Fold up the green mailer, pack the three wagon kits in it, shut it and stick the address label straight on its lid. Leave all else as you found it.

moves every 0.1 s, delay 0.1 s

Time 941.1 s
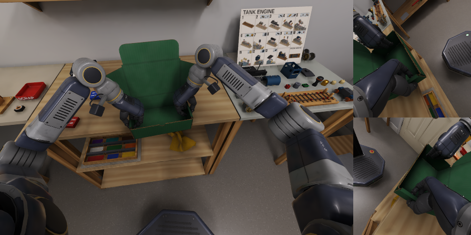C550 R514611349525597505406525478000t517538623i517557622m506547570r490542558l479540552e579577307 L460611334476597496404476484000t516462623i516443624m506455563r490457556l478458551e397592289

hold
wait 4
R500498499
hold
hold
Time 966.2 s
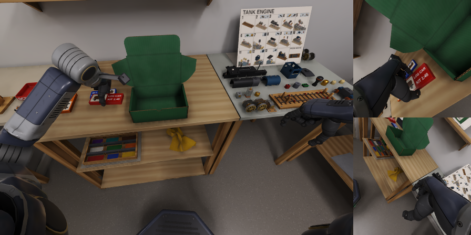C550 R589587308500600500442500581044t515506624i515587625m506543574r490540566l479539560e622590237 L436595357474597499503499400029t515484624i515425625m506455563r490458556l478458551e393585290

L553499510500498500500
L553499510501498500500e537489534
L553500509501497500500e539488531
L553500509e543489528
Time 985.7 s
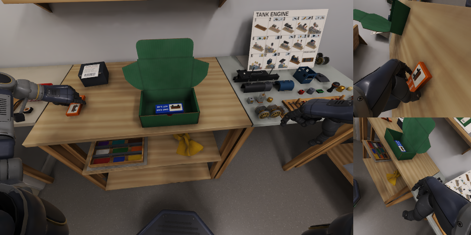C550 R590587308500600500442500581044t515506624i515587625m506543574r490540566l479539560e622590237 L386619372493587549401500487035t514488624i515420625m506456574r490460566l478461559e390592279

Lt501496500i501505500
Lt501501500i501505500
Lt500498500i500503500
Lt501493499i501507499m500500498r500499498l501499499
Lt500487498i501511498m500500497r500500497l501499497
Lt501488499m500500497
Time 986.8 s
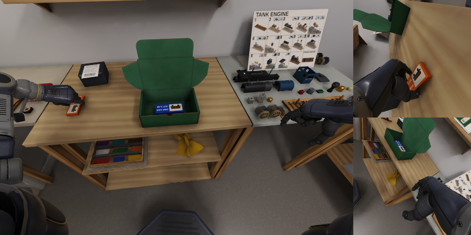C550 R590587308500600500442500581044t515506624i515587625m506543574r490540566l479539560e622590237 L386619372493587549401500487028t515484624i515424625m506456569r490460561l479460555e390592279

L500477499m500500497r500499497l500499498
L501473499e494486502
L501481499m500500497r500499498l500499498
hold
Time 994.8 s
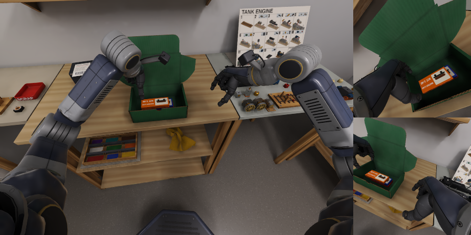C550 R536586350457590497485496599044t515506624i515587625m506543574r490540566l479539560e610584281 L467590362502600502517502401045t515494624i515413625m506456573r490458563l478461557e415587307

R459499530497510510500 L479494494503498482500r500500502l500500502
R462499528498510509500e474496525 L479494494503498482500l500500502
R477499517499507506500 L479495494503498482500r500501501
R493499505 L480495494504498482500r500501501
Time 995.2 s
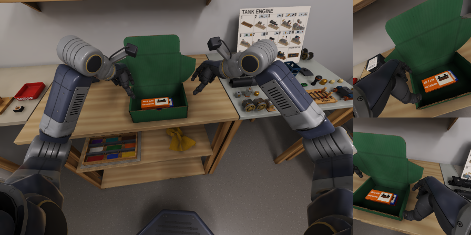C550 R517585364444583500500500600044t515506624i515587625m506543574r490540566l479539560e599583293 L459588360529595508521502402045t515494624i515413625m506456574r490459565l478461559e409598297

L480494494504498482500
L482495494503498483500
L488497496502499489500e499510487
L496499499
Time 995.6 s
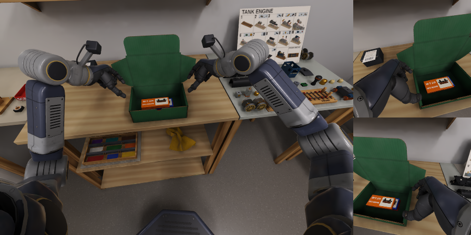C550 R515585366442582501503500600044t515506624i515587625m506543574r490540566l479539560e598583295 L451585359553584514524500403045t515494624i515413625m506456574r490460566l478461560e408607287

hold
hold
hold
hold
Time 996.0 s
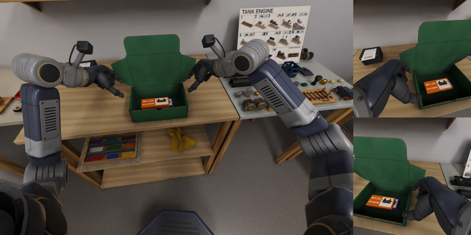C550 R516585366442582501503500600044t515506624i515587625m506543574r490540566l479539560e598583294 L450585359556582514524500403045t515494624i515413625m506456574r490460566l478461560e408608285

hold
R501499498 L501499498
hold
L501499499
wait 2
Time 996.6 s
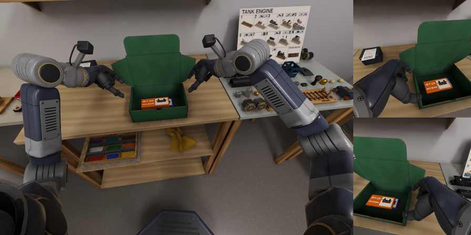C550 R516585365443582502503500600044t515506624i515587625m506543574r490540566l479539560e598583294 L451585359556582514524500403045t515494624i515413625m506456574r490460566l478461560e408608285

R509498504500502503500t500504500i500495500 L491498501501497497500t500495500i500505500
R518496509501505507500 L482496504502495494500
R521495510501506508500t500504500i500495500 L479496505502494492500t500495500
R520496510501506508500t500504500i500495500 L480495505503494492500t500496500i500505500
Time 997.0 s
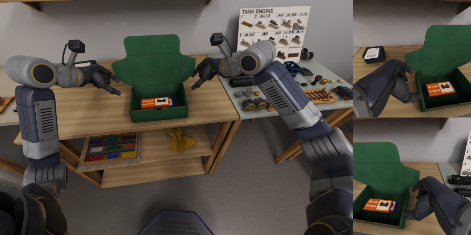C550 R521584368438578505508500600039t515509624i515583625m506543574r490540566l479539560e599585292 L446584360560578518529500404039t515490624i515417625m506456574r490460566l478461560e408609284

R518496511501505508500t500504500i500495500 L480495506503494492500t500496500i500505500
R517496513501506508500t500504500i500495500 L481496508503494493500i500505500
R515496514501506508500t500504500i500495500e502505495 L482496509503494493500t500496500i500505500
R515496515501506508500t500504500i500495500 L482496511503494492500t500496500i500505500
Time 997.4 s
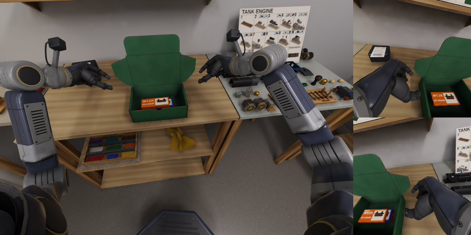C550 R528582374429570512516500599032t515514624i515577625m506543574r490540566l479539560e601589289 L437582364566570527537500407032t514486624i515422625m506456574r490460566l478461560e408611281

R513495521502507510500t500504500i500495500 L483494518505493491500t500496500i500505500
R508494527503509512500t500504500i500495500 L485494525506491489500t500496500i500506500
R498495527503509512500t500504500i500495500 L495495526506491489500t500496500i500506500e507504503
R488496521503509511500t500504500i500495500 L506496523506491490500t500496500i500506500
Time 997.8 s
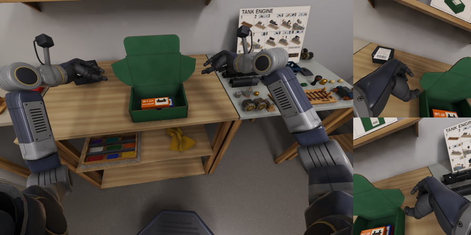C550 R532580385421557522527500596024t515518624i515572625m506543574r490540566l479539560e599592288 L431579374572557539548500412024t514482624i515429626m506456574r490460566l478461560e410612282

R479497510503509507500t500504500i500495500 L518497515504491494500t500496500i500506500
R473498500502508502500t500505500i500495500 L527498507502492498500t500496500i500506500
R473499496500508500500t500505500i500495500e487500509 L528499503501492500500t500496500i500506500
R477499496500509500500t500505500i500495500e488498509 L524499502500491501500t501496500i501506500
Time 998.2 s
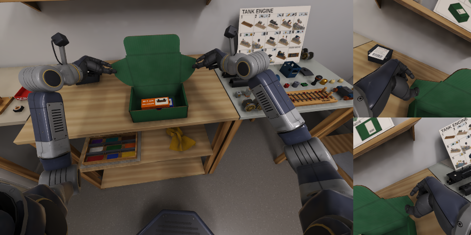C550 R522578389420550534539500592017t515523624i515566625m506543574r490540566l479539560e593595292 L439578380571549551558500419016t515477624i515436626m506456574r490460566l478461560e415615283

R484499496500509500500t500505500i500495500 L517500500499491500500t501496500i501506500
R492500497500509500500t500505500i500495500 L509499499500491500500t500496500i501506500
R497500497500508500500t500505500i501494500 L504499498500492500500t500496500i501506500
R499499497500507500500t500505500i501494500 L502499498500493500500t500495500i501506500
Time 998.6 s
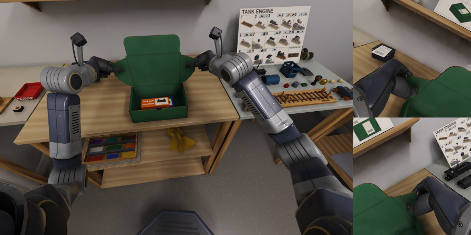C550 R517579389426550544551500586008t515529624i515560626m506543574r490540566l479539560e588595295 L445578381563550560569500427008t515473624i516442626m506456574r490460566l478461560e420616285

R500499497500507500500t500505500i501494500 L501499497500493500500t500495500i500501499
R500500497500507500500t500505500i500497500 L502500496500493500500t500499500i500501499
R499499496500506500500t501507498i501493497 L502499496500494500500t501488497i502514495m500500499r500500499l501500499
R499499495500505500500t502519493i503481492m500500498r500501498l500500498 L502499496500495500500t502478492i504525489m500500497r500500497l501500497
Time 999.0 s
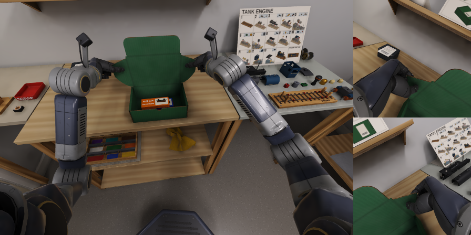C550 R517579388430550551560500580003t515532625i516556626m506543574r490540566l479539560e585596295 L445578380556550566576500435004t515470624i516445625m506456574r490460566l478461560e422617285

R499499494501505500500t504529487i506472485m500500497r500500497 L502499495501495500500t503470487i506531483
R499499493501505499500t503530486i505475486m500500497l501500497 L503499494501495501500t503471487i505524486m500500497r500500497
R499499492500506499500t504529486i505476487m500500497r500500497 L504499493500494501500t504471487i505524487m500500497r500500497l501500498
R498500492500507500500m500500497r500500497l501501497 L505500492499493500500m500500497l501500498
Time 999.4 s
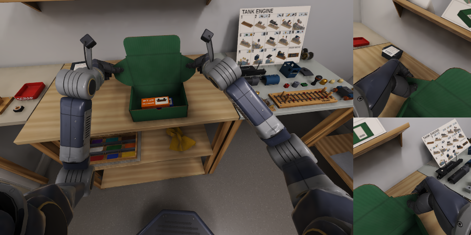C550 R516578386435550557565500576000t515537623i517550624m506544571r490540563l479539557e584597296 L446578379551550570581500441000t515465623i518453623m506456570r490460563l479461557e424618285

R496500490500508500500m500500497 L506500491500492500500i505525486m500500497r500500497l500500498
R493499489500509500500t504527487i505475486m500500497r500500497l500500498e491498506 L509500491500492501500m500500497r500500497l500500498
R489499487500509500500m500500497l500500498 L514499490500491501500e506498506
R486499487500508500500 L517499491500492500500m500500497r500499497l500499498
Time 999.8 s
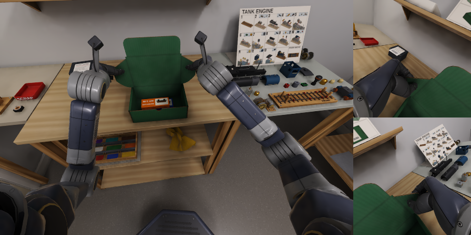C550 R516578383442550565575500566000t515539623i517551624m506544567r490540560l479540554e580597297 L448578375542550576587500451000t515464623i517452624m506456566r490460560l479461554e427618286

R487499490500504500500t504525489i505474485m500500497r500501497l500501498 L514499494500496500500
L509499498
Lm500499498r499499499l500499499
Rt504523489i506473484m500501499r500501499l500501499
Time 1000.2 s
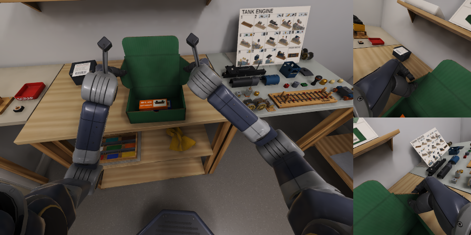C550 R513579380447550568579500561000t515540623i517551625m506544564r490541557l478541552e577597299 L450578373536550578591500458000t517464623i517452624m506456564r490459557l479460552e428618287

R494500498500500500500t504521490i505476487l500501499 L507500499500500500500t502476489i505523487r500499499l500499499
R484501493500506500500t503517493i504480490m500501499r500501499 L516501497500494500500t501480492i504519490r500499499l500499499
R476503486500511500500t502513495i503483492r500501499 L525503494500489500500t500484494i503516492
R479509480500509500500t502511495i503485493 L524509487500492500500t499486495i503515493r500498499
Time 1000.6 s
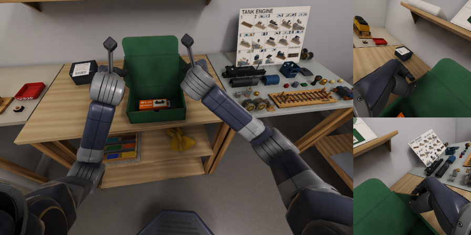C550 R510579379452550572583500556000t516539623i517551624m506545563r490542556l478542551e574596300 L453578373530550581594500465000t518464623i517451625m506455562r490458556l478458551e430618289

R489514477t500511495i502487494r499501500 L518515480500498500500t499489496i503515494
R494519475t498509496i501486494e503514491 L515521478499503500500t498491497i503515494
R496524477499496500500i501486495e509516488 L511525480t498493498i503516494
R498527480499495500500t499507498i502487495 L508527482498505500500t498494498i502517493
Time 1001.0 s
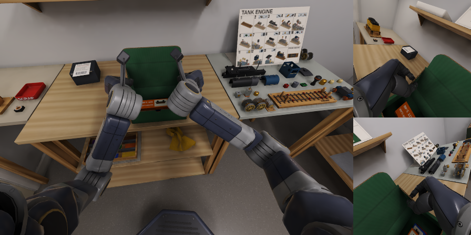C550 R508584370457549576587500550000t517538623i516554625m506545562r490543556l478542551e569599301 L457584364525549584596501471000t517463623i520446627m506455562r490457556l478458551e434621286

R500527482498495500500 L507526483499506500500
R504527485498494500500 L502527485499506500500i500516493
R506526487499494500500 L497525486499506500500t500493498i503515494
R504516491i502488495e512510485 L498515491
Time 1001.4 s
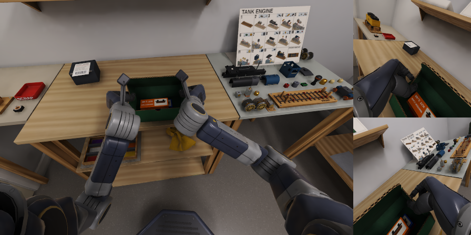C550 R510594362453549573584500554000t516537623i516553625m506545562r489543556l478542551e574608292 L457594357529549582594501466000t515465623i517448625m506455562r490457556l478458551e436629269

L501505496
R499502499
hold
Rt500506498i501492497 Lt501491497i501512495
Rt500502499i500497499
R499501498t500499500i500501500
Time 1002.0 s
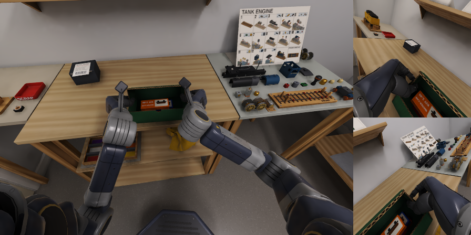C550 R510597361452549572583500556000t516537623i516553625m506545562r489543556l478542551e577610288 L456597355531549581593500465000t515465623i518449625m506455562r490457556l478458551e438632261

Rt500498500i500502500
R499500498t500497500i500503500
R500499498t500495500i500503499
R500497496500499499500t500492501i499511500m500499505r500499502l501498502
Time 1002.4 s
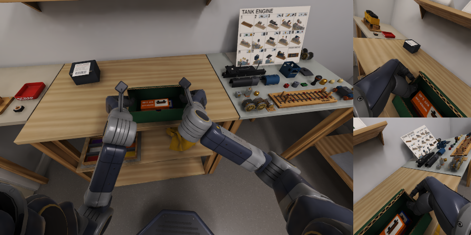C550 R510597360451550572583500556002t516534623i516557625m506545562r489543556l478542551e577610288 L456597355531549581593500464000t515465623i517449625m506455562r490457556l478458551e438632261

R501490488503497496500t500494501i499512500m500499504r500498506l500499503
R501481480507495492500i498512500m500499508r500499504l501498506
R502478477509494490500t499498500i499503500m500500504r500499503e511493501
R501479478510493489500i500499500m500501504r500500502l500500503
